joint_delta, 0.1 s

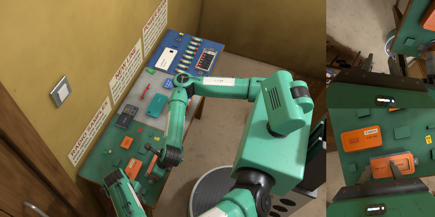R joints 80 -6 -89 99 -120 98 104, 457 178 39, 35 0 -94, 0 -100 0, 56. L joints -42 131 24 113 123 -76 -144, 439 368 81, -38 4 -92, 0 -100 -4, 46. Torso joints 549. Base. Camera 232 625 1240, 22 -52 -82, -92 -39 0

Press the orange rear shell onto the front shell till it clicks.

R498501498502498499501490 B500500500
